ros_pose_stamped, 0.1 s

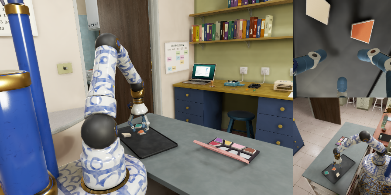R 460 242 62, 0 -2 -100, 83 -56 1, 58, tips 0 -37 147, 32 19 147, -32 18 146. Base. Camera -246 -517 506, 69 68 -25, 69 -72 -6
pose: {position: {x: 0.4602, y: 0.2417, z: 0.0616}, orientation: {x: 0.884, y: 0.467, z: -0.002, w: 0.009}}
gripper: {position: 0.0576}
thumb: {thumb_x: 0.0000, thumb_y: -0.0370, thumb_z: 0.1466}
index: {index_x: 0.0319, index_y: 0.0186, index_z: 0.1467}
middle: {middle_x: -0.0315, middle_y: 0.0185, middle_z: 0.1465}
base: {forward: 0.0000, left: 0.0000, turn_left: 0.000}

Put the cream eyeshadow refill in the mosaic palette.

pose: {position: {x: 0.4402, y: 0.2877, z: 0.0581}, orientation: {x: 0.885, y: 0.466, z: 0.001, w: 0.001}}
thumb: {thumb_x: 0.0000, thumb_y: -0.0371, thumb_z: 0.1466}
index: {index_x: 0.0320, index_y: 0.0187, index_z: 0.1466}
middle: {middle_x: -0.0308, middle_y: 0.0178, middle_z: 0.1464}
base: {forward: 0.0000, left: -0.0001, turn_left: 0.000}
